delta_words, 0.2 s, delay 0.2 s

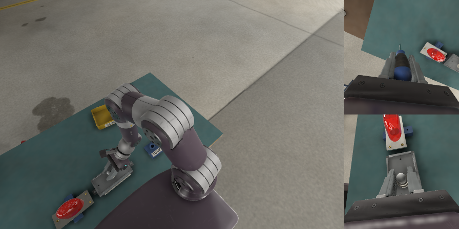R -291 787 221, -55 68 -48, -66 0 75, 28. L -582 602 -77, -2 100 5, 52 -3 85, 30. Base. Camera 858, 0 82 58, 100 0 0

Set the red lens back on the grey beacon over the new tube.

R right 1 up 3 tipaway 0 open 22 L right 0 close 9 B500500500
